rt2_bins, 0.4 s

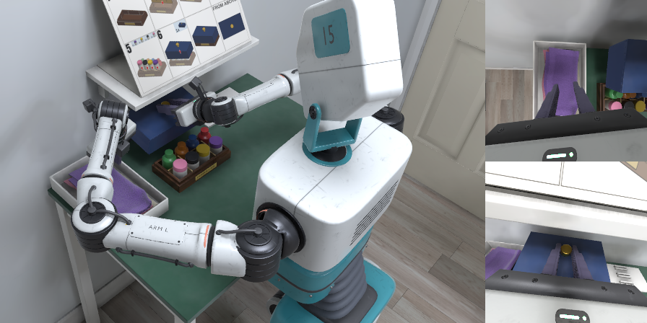R 639 -92 189, 88 -4 -47, -5 -100 0, 27. L 602 150 141, 30 -12 -95, 10 -98 15, 37. Base. Camera -263 754 1194, 41 -58 -70, -76 -64 8

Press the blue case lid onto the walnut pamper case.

0 101 122 130 129 139 128 221 128 128 128 128 128 128 181 128 128 128
